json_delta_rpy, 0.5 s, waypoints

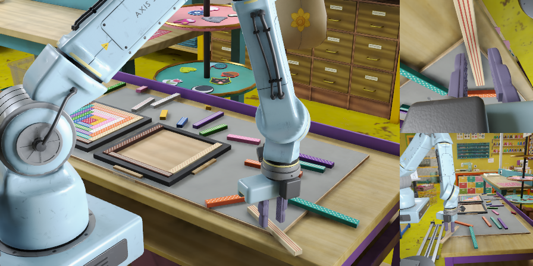R 392 -247 758, 0 0 -100, -89 46 0, 25. Base. Camera -446 -706 1352, 73 55 -41, 60 -80 -1

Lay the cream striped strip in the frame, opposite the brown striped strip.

{"arm": {"position": {"x": 1.0, "y": 0.4, "z": -12.0}, "rotation": {"roll": -0.1, "pitch": 0.0, "yaw": 0.0}}}
